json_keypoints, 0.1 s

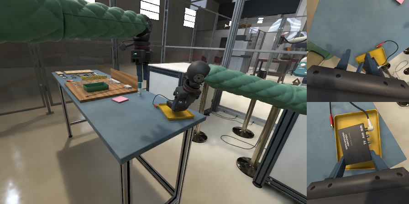R 702 -450 52, 41 -13 -90, -31 -95 0, 65. L 817 -304 189, -5 -3 -100, 43 -90 0, 40. Camera 315 66 323, 70 -61 -37, -64 -76 5
{"right": {"points": [652.8, -434.5, 159.7, 715.3, -410.0, 51.6, 689.3, -490.7, 51.5]}, "left": {"points": [823.1, -300.0, 308.3, 829.6, -330.6, 188.6, 803.8, -276.5, 188.4]}}

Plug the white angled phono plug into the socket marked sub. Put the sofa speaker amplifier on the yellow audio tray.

{"right": {"points": [652.5, -433.5, 144.5, 713.8, -415.2, 36.4, 690.3, -486.0, 36.7]}, "left": {"points": [823.1, -300.1, 308.2, 829.6, -330.6, 188.6, 803.9, -276.6, 188.3]}}
